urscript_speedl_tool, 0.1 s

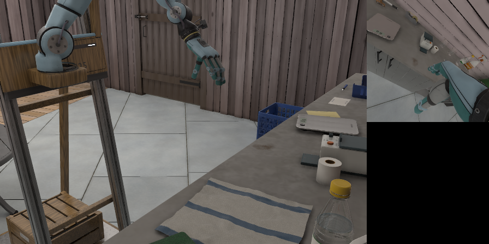R 84 302 1268, 0 100 0, 77 0 -64, 96, tips 15 -12 123, 21 106 124, 4 106 125, -13 107 122, -28 104 102. Camera 1430, 0 34 94, 100 0 0

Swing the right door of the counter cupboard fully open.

speedl(in_tool([0.007, -0.003, 0.000, 0.00, 0.00, 0.00]), a=5)
rq_move(0)
set_thumb([0.000, 0.000, 0.000])
set_index([0.000, 0.000, 0.000])
set_middle([0.000, 0.000, 0.000])
set_ring([0.000, 0.000, 0.000])
set_little([0.000, 0.000, 0.000])
